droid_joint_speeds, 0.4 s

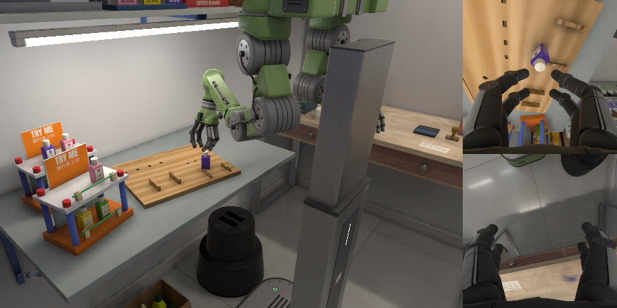R joints 100 -21 77 53 125 141 39, 10 -592 126, 0 0 -100, 97 -24 0, 126, tips 18 -74 147, 18 74 147, -18 74 147, -18 -74 147. L joints -27 -31 80 60 103 152 136, 408 93 126, 0 24 -97, -100 3 1, 33, tips 18 25 146, 18 -25 147, -18 -25 147, -18 25 147. Torso joints 846. Base. Camera -438 958 677, 57 -70 -44, -77 -64 2

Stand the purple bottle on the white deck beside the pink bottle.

[0.00, 0.00, 0.00, 0.00, 0.00, 0.00, 0.00, 0.00, 0.000, 0.000, 0.000, 0.000, 0.000, 0.000, 0.000, 0.000, 0.000, 0.000, 0.000, 0.000, 0.00, 0.07, -0.22, 0.12, 0.10, -0.13, 0.12, 0.81, 0.000, -0.005, 0.000, 0.000, 0.012, -0.003, 0.000, 0.008, -0.003, 0.000, -0.009, -0.003, 0.000, 0.000, 0.000, 0.000]
